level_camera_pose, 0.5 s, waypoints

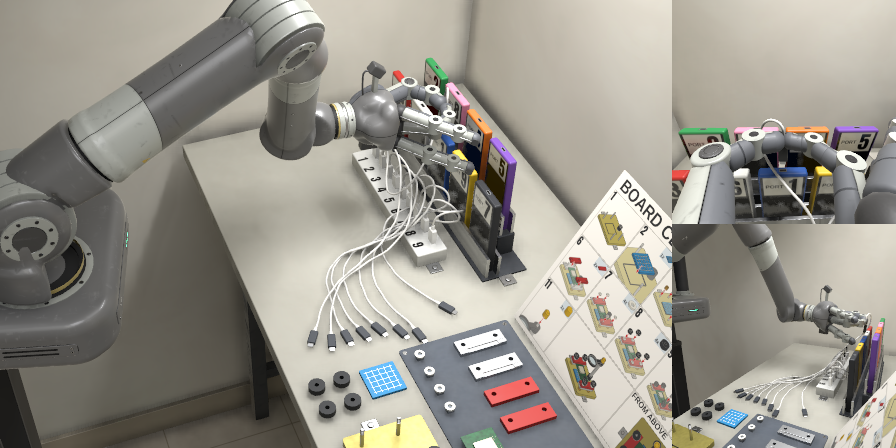R 194 1043 1455, 95 7 32, 32 4 -95, 0, tips 0 -11 158, 30 127 154, 0 8 161, -30 126 155. Base. Camera 1251, 0 67 74, 100 -1 0
R548761614595507532532504405000t500500500i500500500m500500500r500500500 B500500500

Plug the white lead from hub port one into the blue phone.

R548763614594508534534503406001t500515489m500474482
